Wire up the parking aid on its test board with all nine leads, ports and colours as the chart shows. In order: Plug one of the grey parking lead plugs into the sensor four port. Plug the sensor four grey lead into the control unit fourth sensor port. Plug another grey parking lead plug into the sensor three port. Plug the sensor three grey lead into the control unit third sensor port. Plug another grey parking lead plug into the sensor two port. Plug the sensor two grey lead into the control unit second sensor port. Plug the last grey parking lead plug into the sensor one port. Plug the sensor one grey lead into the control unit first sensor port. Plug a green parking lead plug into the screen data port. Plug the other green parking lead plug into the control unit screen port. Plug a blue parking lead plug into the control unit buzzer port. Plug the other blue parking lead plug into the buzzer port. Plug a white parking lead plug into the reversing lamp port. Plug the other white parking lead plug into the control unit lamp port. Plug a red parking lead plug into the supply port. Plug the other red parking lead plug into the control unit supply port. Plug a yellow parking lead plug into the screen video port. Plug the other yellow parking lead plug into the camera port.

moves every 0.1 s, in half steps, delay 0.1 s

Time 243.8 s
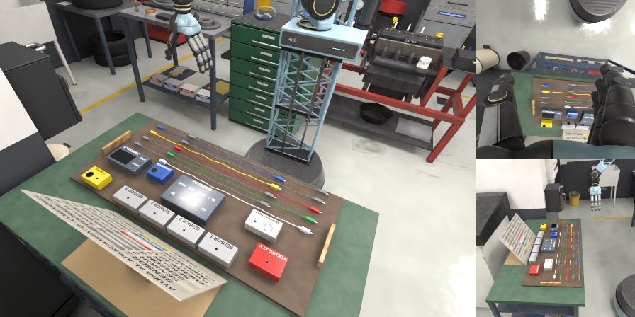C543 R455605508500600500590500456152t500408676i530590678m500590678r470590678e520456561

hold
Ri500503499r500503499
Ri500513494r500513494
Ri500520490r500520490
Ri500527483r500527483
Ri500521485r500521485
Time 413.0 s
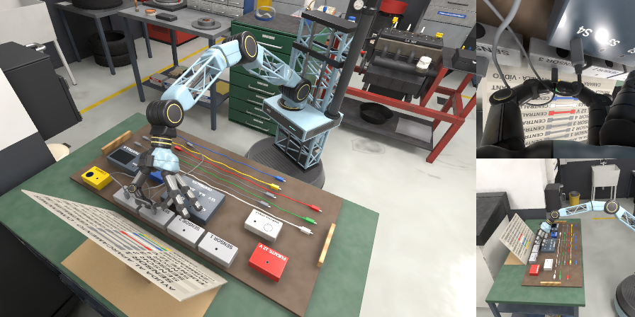C543 R449653360492570429599495484004t500484658i530627655m500511661r470609670e508593511

hold
R498516498
hold
hold
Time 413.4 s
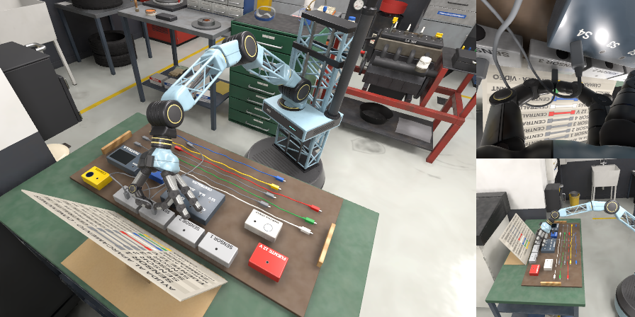C543 R449654361492570429599495484004t500484658i530627655m500511661r470609670e508593511

hold
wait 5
R498508498t500501500i500498502m500490494r500513490
R498504498t500498500m500506499
R498502498t500494500m500511499r500510492
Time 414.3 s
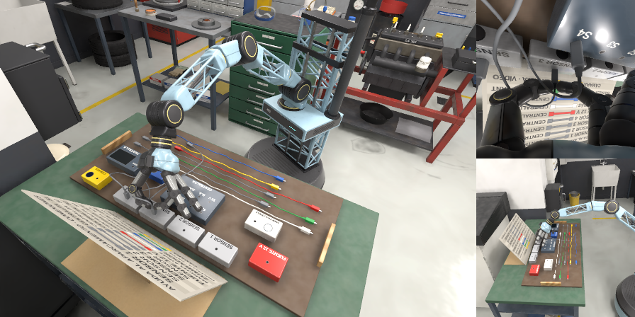C543 R449654360492571430599494484005t500483658i530625656m500511660r470617663e508593511

R500498500t500490500m500515499r500505496
R501478514t500490500m500509500r500505496
R502452533t500496500m500503501
R503424549m500499501
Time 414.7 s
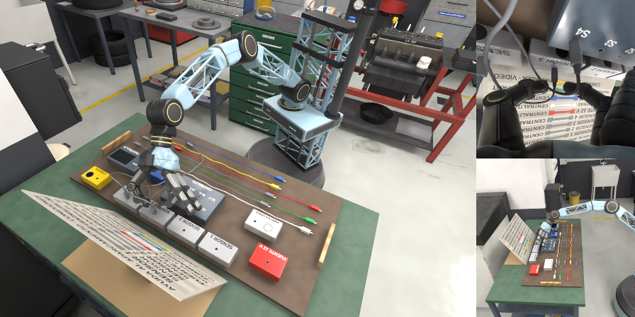C543 R449650363492571430599494484026t500474658i530625657m500524660r470622659e508590514

R506408560504498503500t500501500r500503497
R511408573516492513500
R515422586530488526500m500499500
R519448589541482534500
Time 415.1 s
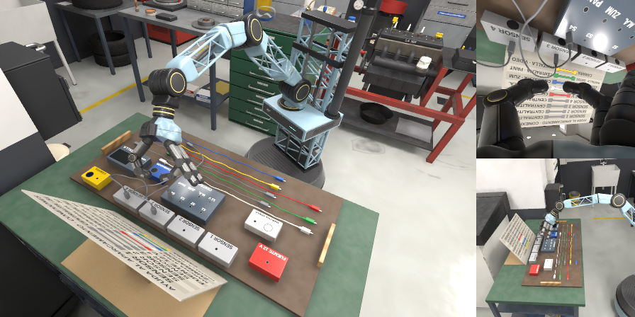C543 R450634375490574434599502487024t500475658i530625657m500523660r470622659e513580521

R518472584548478539500
R514490582552476538500
R515494578555476536500
R515496578555476534500
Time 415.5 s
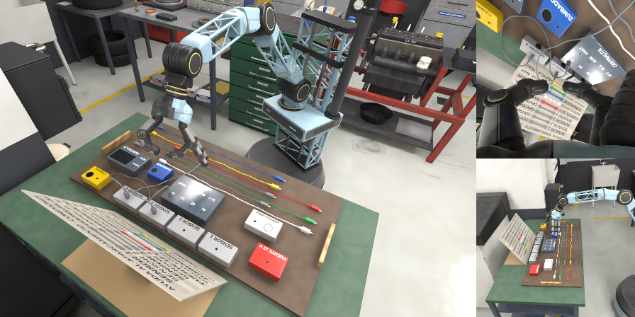C543 R454629396475589461594531511024t500475658i530625657m500522660r470622659e527568524

R517498576556474530500
R517498576558474529500
R515500578560474527500
R515508576561476523500
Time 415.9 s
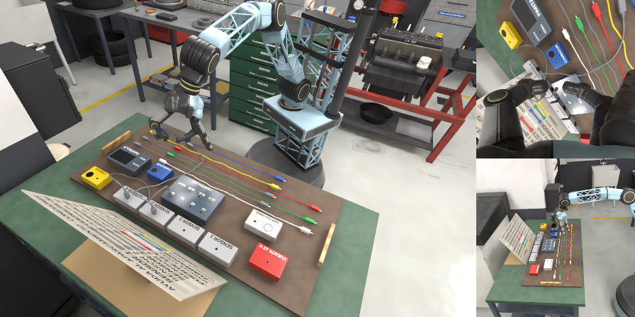C543 R457629412461591490581540543024t500475658i530625657m500522660r470622659e535564523

R515512578561476521500
R516524580564476517500
R518536582564476515500
R518558584563478513500
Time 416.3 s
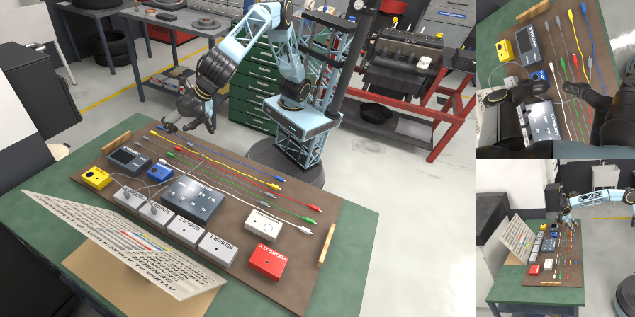C543 R460632427450585515568528568024t500475658i530625657m500522660r470622659e540562522

R517578586559482510500
R516592572548488506500
R510592557532492504500
R508578538518496501500
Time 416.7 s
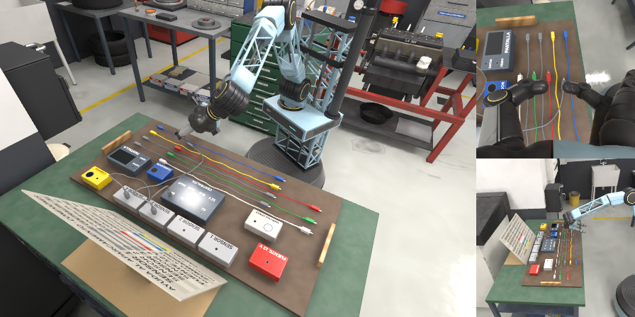C543 R463650444441571538557503582024t500475658i530625657m500522660r470622659e543562520

R504558523510500500500
R503532509
R501514504
hold
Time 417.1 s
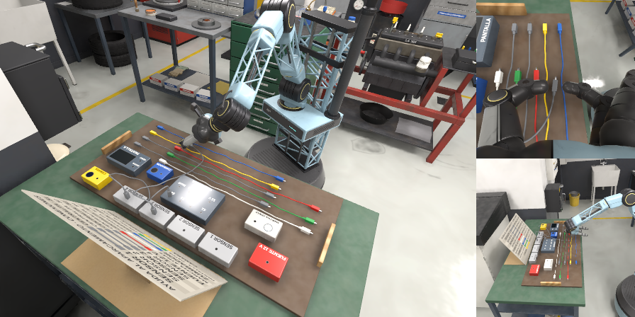C543 R463658448441569541557500582024t500475658i530625657m500522660r470622659e542563518

R498500500500500500500
R498500500
hold
R500502500
R501516496498508500500
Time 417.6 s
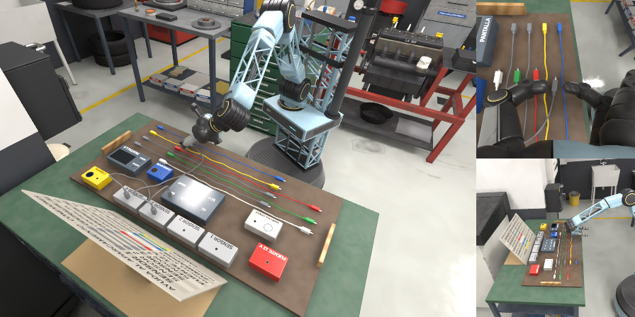C543 R463658448441569541557500582024t500475658i530625657m500522660r470622659e542563518

R501534492498514500500
R499542492500512500500
R500536498
R500520500
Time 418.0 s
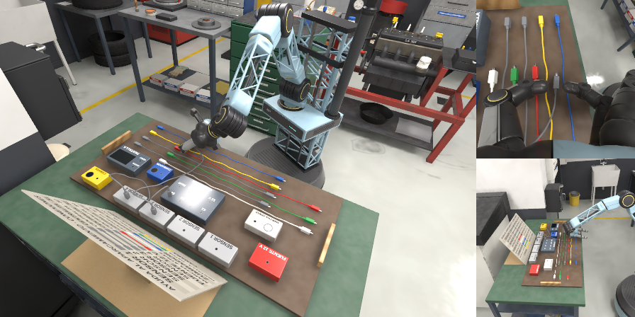C543 R463664446444570545563500578024t500475658i530625657m500522660r470622659e539567513

R500508500
hold
hold
R502500500t500503500m500496500r500502498
Rt500505500m500495500
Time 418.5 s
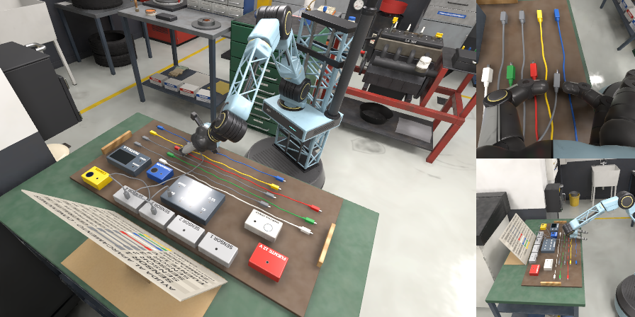C543 R463666446444570545563500578023t500475658i530625657m500522660r470622659e539568513

R502500500m500495500
Rt500504500m500495500r500503497
Rt500503500m500495500
Rt500503500m500495500
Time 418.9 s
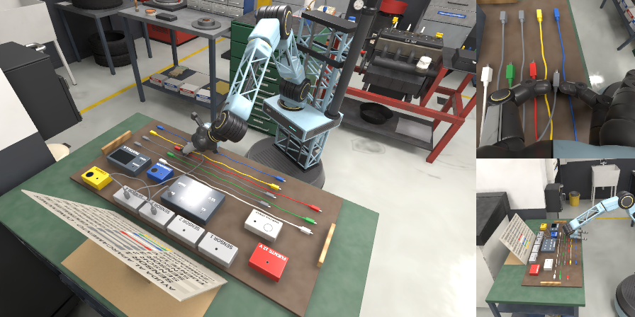C543 R464666446444570545562500578012t500480658i530625657m500516660r470621660e539568513

R500500500t500504500m500495500
Rt500504500m500498500
Rt500504497i500498501m500492495r500502498
R500500500t500509493i500495504m500483488r500499501
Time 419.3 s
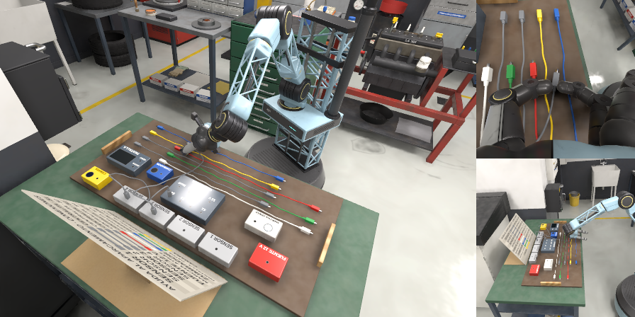C543 R464666446444570545562500578007t500483658i530624658m500513661r470620661e539568513

R500494500t500514490i500493506m500476483r500495504
R502486500t500513492i500492506r500493505
R502478498t500514492i500492506m500475484r500493505
R502472498i500492506m500476484r500492505
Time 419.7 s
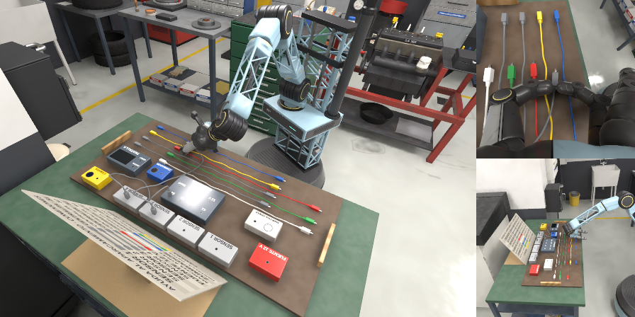C543 R464664446444570545562500578005t500483658i530614665m500511660r470613667e540567514

R502470498t500515491i500492505r500492505
R502468498t500515490i500492505r500492505
R502474498i500492505r500492505
R502484498i500492505
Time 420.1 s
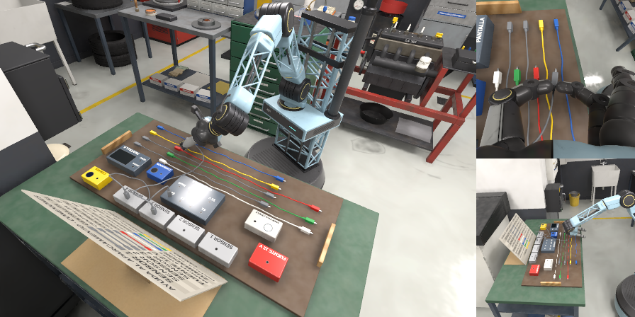C543 R464658446444570545562500578004t500483658i530605671m500511660r470603673e541565515

R500492500
hold
hold
hold
R500512500
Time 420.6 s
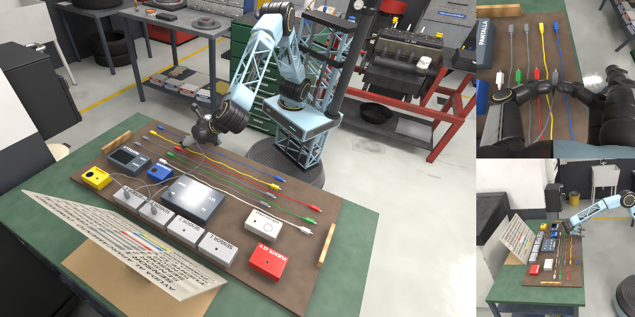C543 R464657446444570545562500578004t500483658i530599675m500511660r470600675e542565515

R500522500
R500528500
R500528500
R500528500
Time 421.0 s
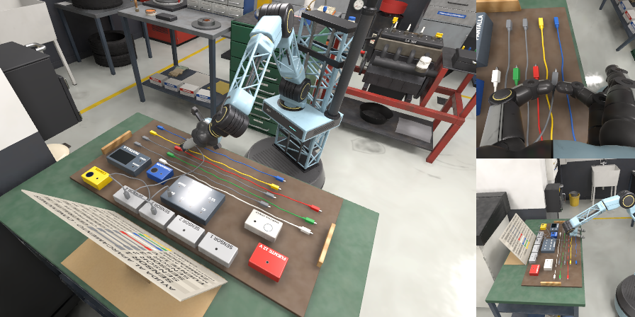C543 R464662446444570545562500578004t500483658i530599675m500511660r470600675e541567514

R500526500
R500516502
hold
hold
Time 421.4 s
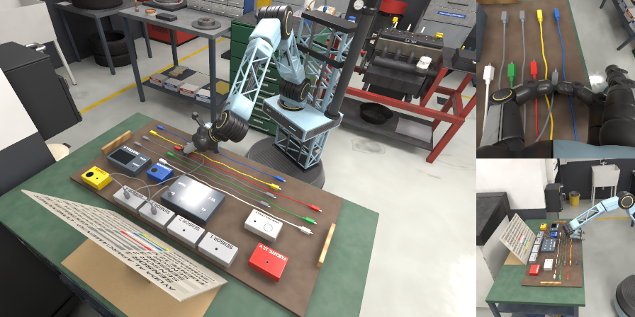C543 R464666446444570545562500578004t500483658i530599675m500511660r470600675e540567513

R500498500m500477485
hold
hold
Rt500508495m500488493
Rt500500499m500499500
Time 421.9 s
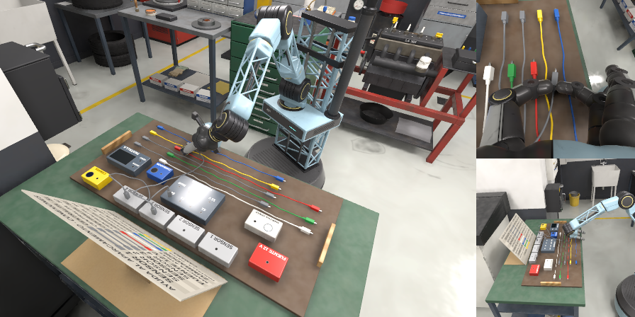C543 R464665446444570545562500578004t500483658i530599675m500511660r470600675e540567513

Rt500499500m500501500
Rt500499500
Rt500498500m500502500
Ri500503498m500503500r500503498
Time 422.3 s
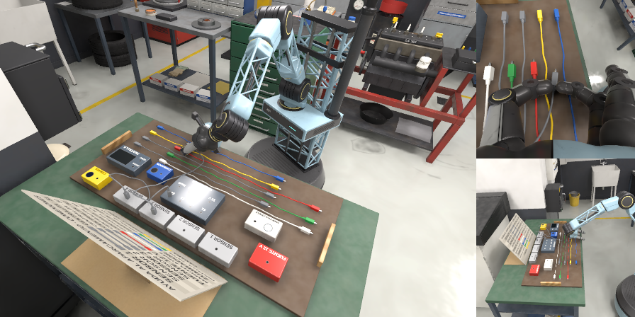C543 R464665446444570545562500578006t500482658i530599675m500511660r470600675e540567513

Rt500495500i500514491m500507500r500513492
Rt500493500i500516490m500509500r500515491
Rt500495500i500516489m500508500r500514490
Ri500512490r500512490
